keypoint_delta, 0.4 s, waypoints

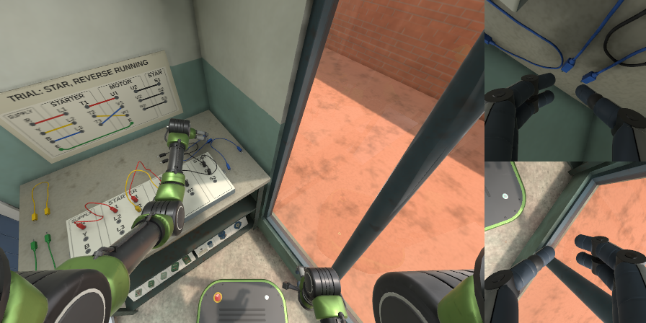R 221 856 88, 6 90 43, 16 -43 89, 24, tips 0 -21 145, 12 20 147, -12 20 146. L -205 702 689, 44 74 51, -89 30 35, 24, tips 0 21 145, 12 -20 147, -12 -20 147. Base. Head 0 53. Camera 1551, 0 80 60, 100 0 0

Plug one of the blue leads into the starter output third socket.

R500500500499502496501498504t500500500i500500500m500500500 L501506501497500504505497501i500500500m500500500 B500500500
